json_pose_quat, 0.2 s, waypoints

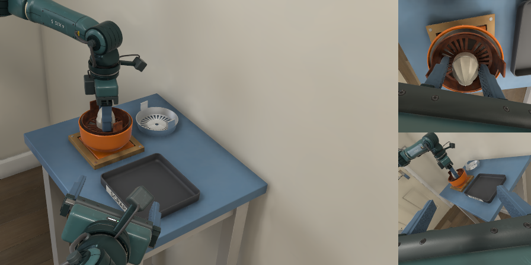R 292 -376 220, 59 76 -26, 70 -65 -30, 110. L 477 3 82, -1 0 -100, -38 -93 0, 54. Base. Camera 9 -870 755, 54 61 -58, 79 -61 9
{"right": {"position": [0.292, -0.376, 0.220], "rotation": [0.350, -0.760, -0.234, -0.495], "gripper": 0.110}, "left": {"position": [0.477, 0.003, 0.082], "rotation": [0.000, -0.981, 0.193, 0.004], "gripper": 0.054}, "base": [0.000, 0.000, 0.000]}

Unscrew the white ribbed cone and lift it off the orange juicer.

{"left": {"position": [0.476, 0.002, 0.081], "rotation": [0.001, -0.908, 0.419, 0.005]}}
